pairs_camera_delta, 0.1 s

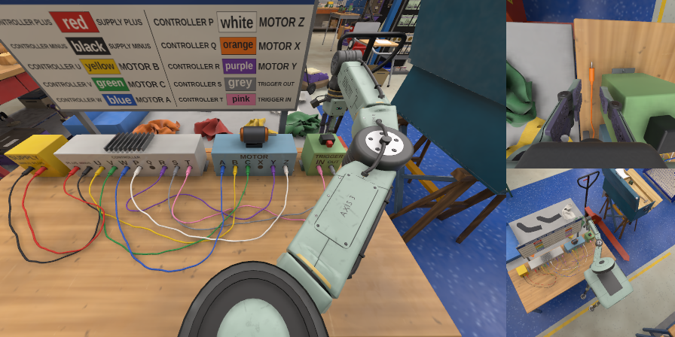R 293 -135 677, 2 78 62, 0 62 -78, 31. Base. Head 0 46. Camera 477, 0 -69 -72

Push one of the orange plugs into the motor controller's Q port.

position x=+5 y=+26 z=+23 rotation rx=-0.3 ry=+0.4 rz=-0.4 | head pan=+0.2 tilt=-0.1
